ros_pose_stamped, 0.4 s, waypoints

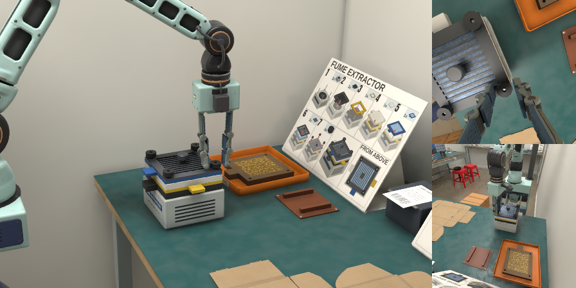R 543 0 155, 0 0 -100, 99 -12 0, 35. Base. Camera -48 -1367 806, 37 85 -38, 92 -39 1
pose: {position: {x: 0.5434, y: -0.0003, z: 0.1550}, orientation: {x: 0.747, y: 0.665, z: 0.001, w: 0.002}}
gripper: {position: 0.0345}
base: {forward: 0.0000, left: 0.0000, turn_left: 0.000}

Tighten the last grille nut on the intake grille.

pose: {position: {x: 0.5435, y: -0.0005, z: 0.1543}, orientation: {x: 0.388, y: 0.922, z: 0.001, w: 0.002}}
base: {forward: -0.0001, left: -0.0001, turn_left: 0.000}
